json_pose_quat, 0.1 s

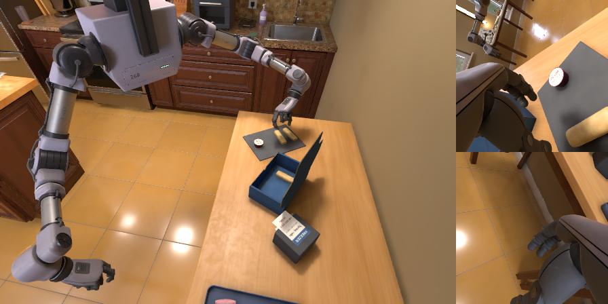R 438 -501 12, 3 -22 -97, 32 93 -20, 70, tips 15 4 124, 24 89 125, 5 89 125, -11 40 66, -27 38 59. L 382 489 123, 35 -14 -93, 26 96 -5, 61, tips 15 -9 124, 24 -84 125, 5 -84 125, -11 -40 66, -27 -38 59. Base. Camera 910 -321 858, -54 46 -71, 65 76 0
{"right": {"position": [0.438, -0.501, 0.012], "rotation": [0.031, 0.160, 0.981, -0.108], "gripper": 0.070, "thumb": [0.015, 0.004, 0.124], "index": [0.024, 0.089, 0.125], "middle": [0.005, 0.089, 0.125], "ring": [-0.011, 0.040, 0.066], "little": [-0.027, 0.038, 0.059]}, "left": {"position": [0.382, 0.489, 0.123], "rotation": [0.185, 0.125, 0.973, -0.049], "gripper": 0.061, "thumb": [0.015, -0.009, 0.124], "index": [0.024, -0.084, 0.125], "middle": [0.005, -0.084, 0.125], "ring": [-0.011, -0.040, 0.066], "little": [-0.027, -0.038, 0.059]}, "base": [0.000, 0.000, 0.000]}

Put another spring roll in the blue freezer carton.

{"right": {"rotation": [0.031, 0.160, 0.981, -0.109], "little": [-0.027, 0.038, 0.058]}, "left": {"position": [0.359, 0.512, 0.103], "rotation": [0.183, 0.174, 0.966, -0.058], "index": [0.024, -0.085, 0.125]}}
